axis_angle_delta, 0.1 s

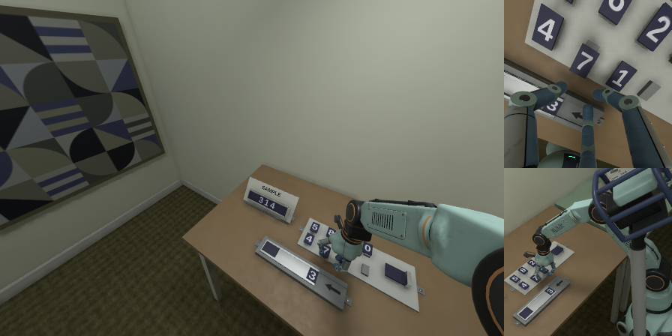R 459 211 62, 0 3 -100, 7 -100 -3, 36, tips 0 -44 147, 15 9 147, -15 9 147. Base. Camera 46 264 676, 64 50 -59, 61 -79 0

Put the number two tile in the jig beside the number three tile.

position: 4.9 -1.5 0.2; rotation: -0.44 -0.90 -0.04 0.2; gripper: 3.6; index: 0.0 0.0 0.0; middle: 0.0 0.0 0.0
